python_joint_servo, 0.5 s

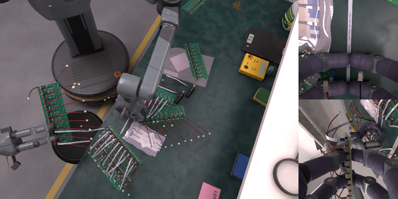R joints 99 49 -123 68 14 75 -86, 735 -146 198, -1 99 -14, -41 -13 -90, 0, tips 22 -7 175, 22 9 175, -22 10 174, -22 -6 174. L joints 85 42 -87 78 -93 86 -98, 685 156 -3, 4 -4 -100, -69 -72 0, 0, tips 22 9 155, 22 -7 155, -22 -10 155, -22 10 155. Torso joints 438. Camera 1043 115 1006, -36 13 -92, 32 95 1
right.servo_j([1.726, 0.857, -2.146, 1.184, 0.240, 1.302, -1.506])
right.gripper.move(0.000)
right.move_thumb(0.022, -0.007, 0.175)
right.move_index(0.022, 0.009, 0.175)
right.move_middle(-0.022, 0.010, 0.174)
right.move_ring(-0.022, -0.006, 0.174)
left.servo_j([1.475, 0.728, -1.514, 1.356, -1.631, 1.494, -1.706])
left.gripper.move(0.000)
left.move_thumb(0.022, 0.009, 0.155)
left.move_index(0.022, -0.007, 0.155)
left.move_middle(-0.022, -0.010, 0.155)
left.move_ring(-0.022, 0.010, 0.155)
torso.move(0.438)

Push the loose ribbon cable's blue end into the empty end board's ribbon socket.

right.servo_j([1.727, 0.859, -2.146, 1.186, 0.239, 1.301, -1.505])
right.move_thumb(0.022, 0.033, 0.146)
right.move_index(0.021, -0.046, 0.128)
right.move_middle(-0.023, -0.043, 0.131)
right.move_ring(-0.022, 0.043, 0.134)
left.servo_j([1.471, 0.786, -1.485, 1.424, -1.624, 1.441, -1.694])
left.move_index(0.022, -0.006, 0.155)
left.move_middle(-0.022, -0.008, 0.155)
left.move_ring(-0.022, 0.008, 0.154)
